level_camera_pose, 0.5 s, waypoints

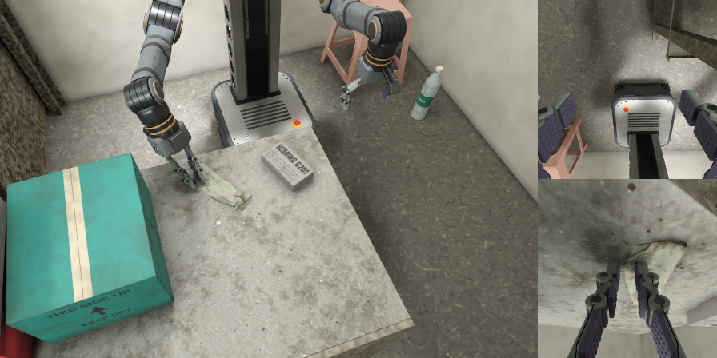R -174 787 514, 35 88 -31, 66 0 75, 17. L 261 761 739, 0 100 0, -95 0 -32, 106. Camera 1590, 1 84 55, 100 -1 0
R457697378535588469566500575017 L565690435500600500405500468106

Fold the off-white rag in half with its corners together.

R457697378535588469566500575000
